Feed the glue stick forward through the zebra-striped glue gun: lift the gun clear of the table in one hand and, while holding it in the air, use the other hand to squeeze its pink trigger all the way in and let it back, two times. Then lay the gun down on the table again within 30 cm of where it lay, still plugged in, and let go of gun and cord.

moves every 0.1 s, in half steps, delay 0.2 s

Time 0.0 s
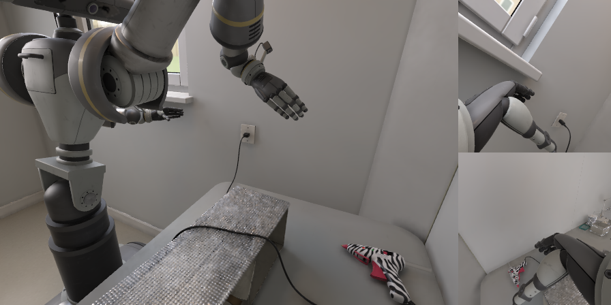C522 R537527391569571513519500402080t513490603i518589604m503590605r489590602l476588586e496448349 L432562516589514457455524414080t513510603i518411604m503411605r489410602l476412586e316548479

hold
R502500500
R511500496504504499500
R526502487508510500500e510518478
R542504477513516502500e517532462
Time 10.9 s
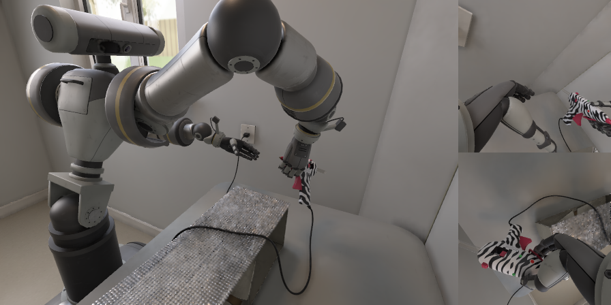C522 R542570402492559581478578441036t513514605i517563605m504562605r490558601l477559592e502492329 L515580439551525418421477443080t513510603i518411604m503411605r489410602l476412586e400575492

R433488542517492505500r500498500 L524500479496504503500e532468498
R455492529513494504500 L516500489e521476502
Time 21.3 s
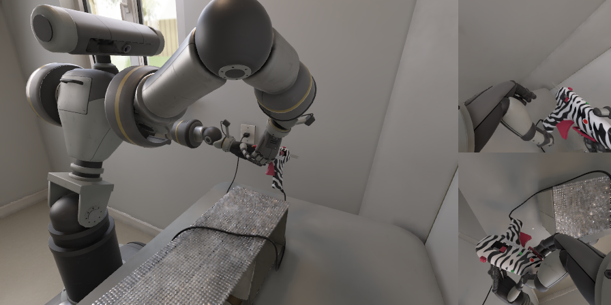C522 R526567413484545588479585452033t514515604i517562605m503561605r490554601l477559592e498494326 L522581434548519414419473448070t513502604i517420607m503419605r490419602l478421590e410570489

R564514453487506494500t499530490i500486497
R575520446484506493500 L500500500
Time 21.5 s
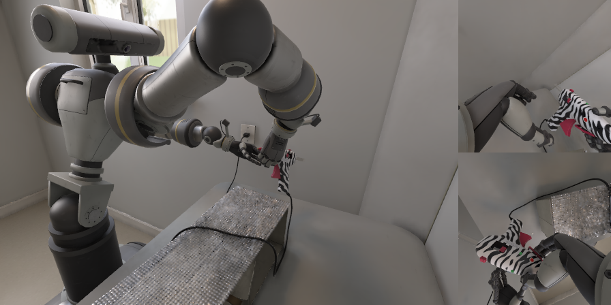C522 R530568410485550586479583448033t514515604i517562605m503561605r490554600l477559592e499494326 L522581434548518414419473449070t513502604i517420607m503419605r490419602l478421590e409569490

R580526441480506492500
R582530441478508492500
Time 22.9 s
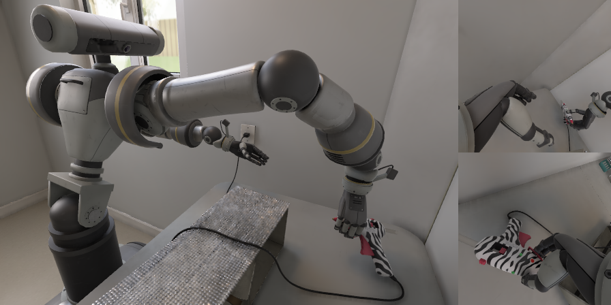C522 R580604372512588546478548415033t512515604i518561605m503561605r490554601l477559592e520508343 L522581434548518414419473449070t513502604i517420607m503419605r490419602l478421590e409569490

R509542496465512487500
R508542498467512488500
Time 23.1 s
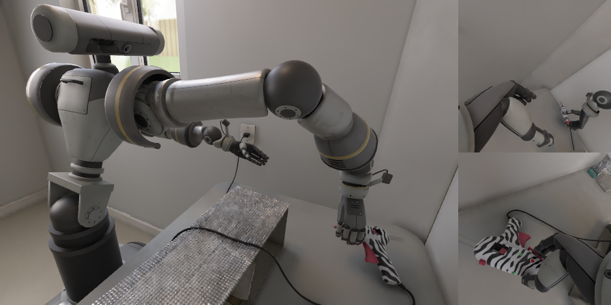C522 R582609371518592534477537410033t512515604i518561605m503561605r490554601l477559592e523512346 L522581434548518414419473449070t513502604i517420607m503419605r490419602l478421590e409569490

R506542501467512488500
R502540502467512488500
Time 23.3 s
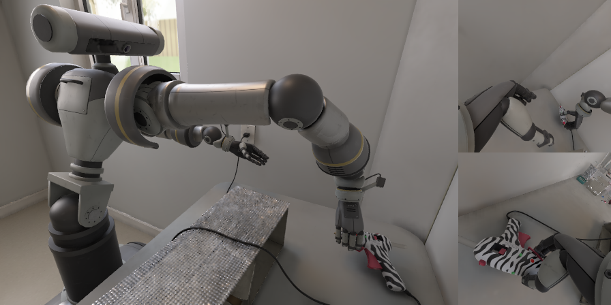C522 R583614370523595520474526407033t512515604i518561605m503561605r490554601l477559592e526517348 L522581434548518414419473449070t513502604i517420607m503419605r490419602l478421590e409569490

R500538502469510488500
R500534502473508489500
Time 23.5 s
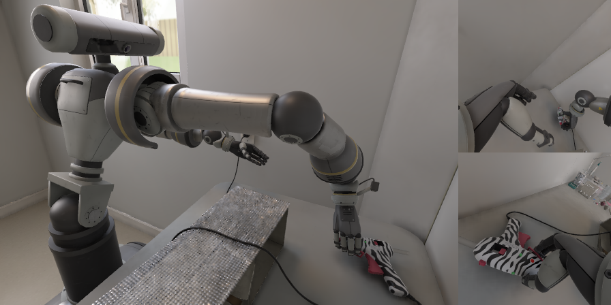C522 R583618370527596507471516406033t512515604i518561605m503561605r490554601l477559592e527525350 L522581434548518414419473449070t513502604i517420607m503419605r490419602l478421590e409569490

R500528502478508492500
R500518502485506495500
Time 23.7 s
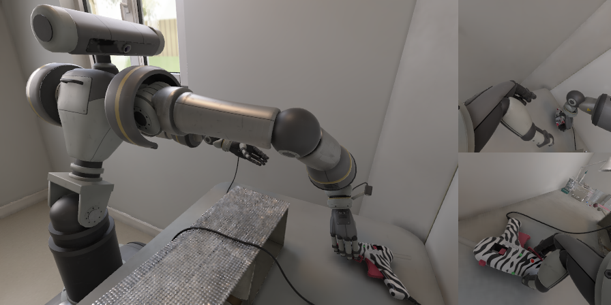C522 R583622369531595496468506406033t512515604i518561605m503561605r490554601l477559592e529533353 L522581434548518414419473449070t513502604i517420607m503419605r490419602l478421590e409569490

R500510502491504496500
hold
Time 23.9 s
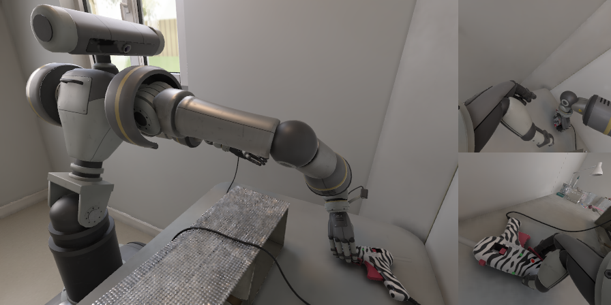C522 R584625369533593487465500406033t512515604i518561605m503561605r490555601l477559592e529539355 L522581434548518414419473449070t513502604i517420607m503419605r490419602l478421590e409569490

hold
hold
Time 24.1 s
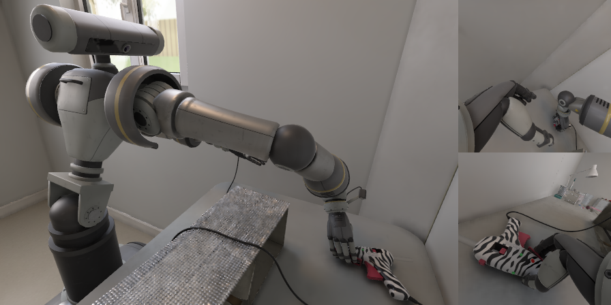C522 R584625369535593484464498407033t512515604i518561605m503561605r490554601l477559592e529542356 L522580434548518414419473449070t513502604i517420607m503419605r490419602l478421590e409569490

Rt503530490m501486495r499498500
Rt502522494i499491498m501490497r500499500
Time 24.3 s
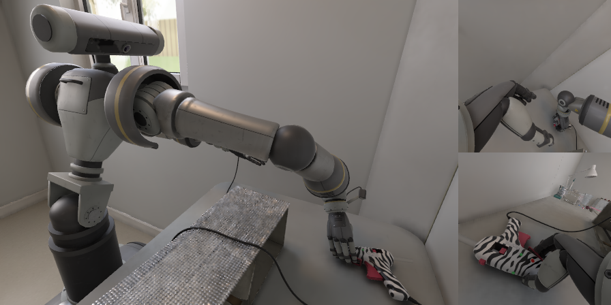C522 R584625369535593484464498407033t512515604i518561605m503561605r490554600l477559592e529542356 L522581434548518414419473449070t513502604i517420607m503419605r490419602l478421590e409569490

Rt500506499i500497499m500497499
R498504498t499500500i500501500m499500500r500501500
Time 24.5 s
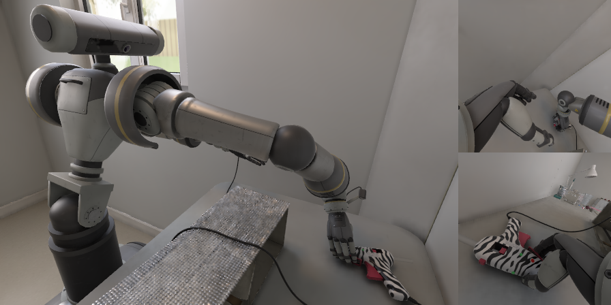C522 R584625369535592484464498407033t512515604i518561605m504561605r490554600l477559592e529542356 L522581434548518414419473449070t513502604i517420607m503419605r490419602l478421590e409569490

Rt499500500m500501500l500501500
Rt499500500i500501500m500501500r500502500l500502500
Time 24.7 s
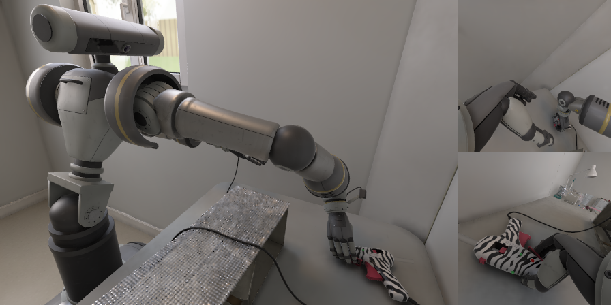C522 R584625369534593484464498407035t513514604i517562605m504561605r490554600l477559592e529542356 L522581434548518414419473449070t513502604i517420607m503419605r490419602l478421590e409569490

R500502498t499500500i500501500m500502500r500503501
Rt499498499i500503500m500505500r500506501l500504500
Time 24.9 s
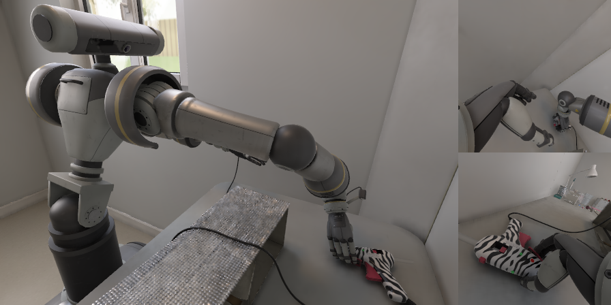C522 R584625369535593484464498407037t513513604i517563605m504561605r490554600l477559592e529542356 L522581434548518414419473449070t513502604i517420607m503419605r490419602l478421590e409569490

Rt500494499i500507500m500509500r500513502l500508500
Rt500492500i500512500m500513500r500515502l500512500
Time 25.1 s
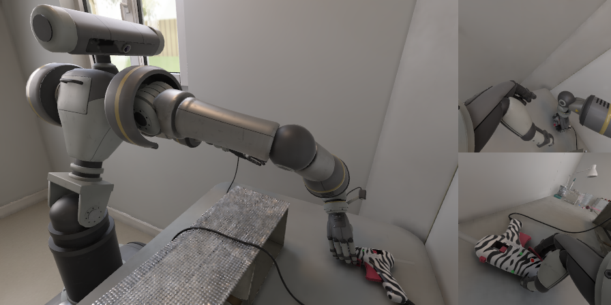C522 R584625369535593484464498407038t512512604i517564605m504562605r490555600l477561592e529542356 L522581434548518414419473449070t513502604i517420607m503419605r490419602l478421590e409569490

R500502498t501491501i500511500m500511500r499521501l500511500
Rt500491501i500511500m500510500r499523501l500510499
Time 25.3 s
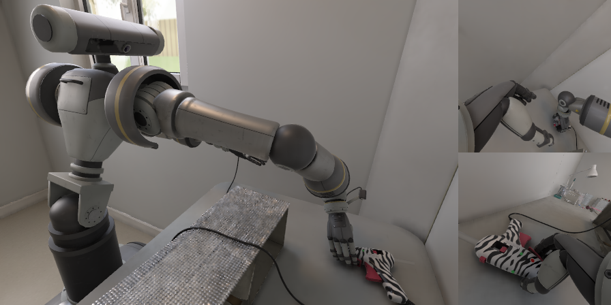C522 R583625369534593484464498407046t512509604i517568605m504568605r491560601l477566592e529541356 L522581434548518414419473449070t513502604i517420607m503419605r490419602l478421590e409569490

Rt500491500i500509500m500509500r498525498l500508498
R498502498t500491500i500508500m500509500r498524496l500510496
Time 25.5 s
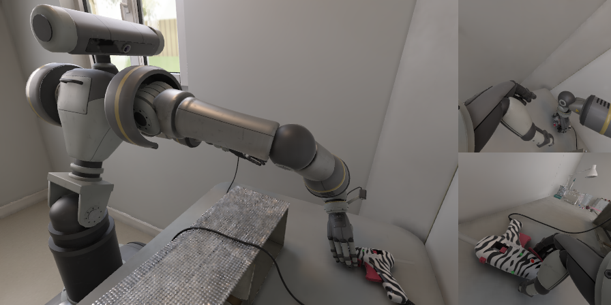C522 R584625369534593484464498407059t512503604i517576605m504575605r491571602l477574592e529541356 L522581434548518414419473449070t513502604i517420607m503419605r490419602l478421590e409569490

R500496498i500505500r498520495
R500486500m500504500r500504499
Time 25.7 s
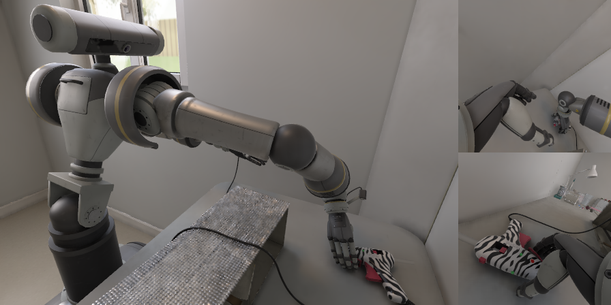C522 R583625369534593484464498407071t512498604i518582605m503581605r490587601l477579590e529541356 L522581434548518414419473449070t513502604i517420607m503419605r490419602l478421590e409569490

R500474502r501492503
R498460500r501487504
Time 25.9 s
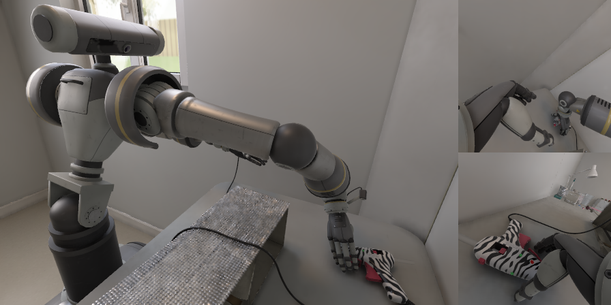C522 R583624368534593484464498407079t512493604i518586605m504585605r489599598l477584588e529541356 L522581434548518414419473449070t513502604i517420607m503419605r490419602l478421590e409569490

R498440500
R494426501
